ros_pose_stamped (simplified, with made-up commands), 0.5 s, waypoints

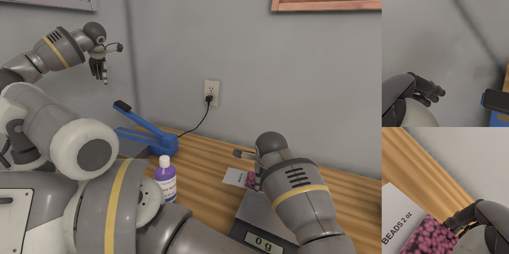R 489 -518 912, 1 -1 -100, 91 -42 1, 75, tips 12 -8 104, 17 80 107, 3 79 105, -11 78 102, -24 78 90. L 833 55 1141, 0 0 -100, -91 -42 0, 81, tips 13 10 103, 18 -89 104, 3 -89 105, -11 -90 102, -24 -88 86. Camera -14 -283 1331, 90 -3 -43, -2 -100 2
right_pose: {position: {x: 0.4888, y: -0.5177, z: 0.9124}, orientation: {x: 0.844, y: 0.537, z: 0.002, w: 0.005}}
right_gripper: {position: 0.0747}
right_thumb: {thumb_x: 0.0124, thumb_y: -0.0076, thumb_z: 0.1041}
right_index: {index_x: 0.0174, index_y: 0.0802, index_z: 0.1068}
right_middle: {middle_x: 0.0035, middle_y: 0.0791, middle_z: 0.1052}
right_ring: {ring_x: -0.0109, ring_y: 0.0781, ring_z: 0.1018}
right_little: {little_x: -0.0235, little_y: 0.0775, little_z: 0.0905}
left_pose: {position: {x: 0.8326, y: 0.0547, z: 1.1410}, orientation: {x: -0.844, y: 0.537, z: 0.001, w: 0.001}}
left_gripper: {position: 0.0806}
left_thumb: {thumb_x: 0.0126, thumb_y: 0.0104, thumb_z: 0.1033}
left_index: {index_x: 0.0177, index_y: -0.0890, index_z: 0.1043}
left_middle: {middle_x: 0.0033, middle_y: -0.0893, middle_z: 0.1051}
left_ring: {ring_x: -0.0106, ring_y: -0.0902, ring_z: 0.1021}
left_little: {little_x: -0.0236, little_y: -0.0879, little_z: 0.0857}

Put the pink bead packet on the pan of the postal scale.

right_pose: {position: {x: 0.4169, y: -0.5972, z: 0.8876}, orientation: {x: 0.844, y: 0.537, z: 0.001, w: 0.005}}
right_gripper: {position: 0.0596}
right_thumb: {thumb_x: 0.0134, thumb_y: 0.0004, thumb_z: 0.1061}
right_index: {index_x: 0.0174, index_y: 0.0787, index_z: 0.1057}
right_middle: {middle_x: 0.0034, middle_y: 0.0788, middle_z: 0.1052}
right_ring: {ring_x: -0.0110, ring_y: 0.0768, ring_z: 0.1025}
right_little: {little_x: -0.0235, little_y: 0.0776, little_z: 0.0904}
left_pose: {position: {x: 0.8330, y: 0.0548, z: 1.1400}, orientation: {x: -0.844, y: 0.537, z: 0.001, w: 0.001}}
left_thumb: {thumb_x: 0.0126, thumb_y: 0.0103, thumb_z: 0.1033}
left_middle: {middle_x: 0.0033, middle_y: -0.0894, middle_z: 0.1055}
left_ring: {ring_x: -0.0106, ring_y: -0.0901, ring_z: 0.1021}
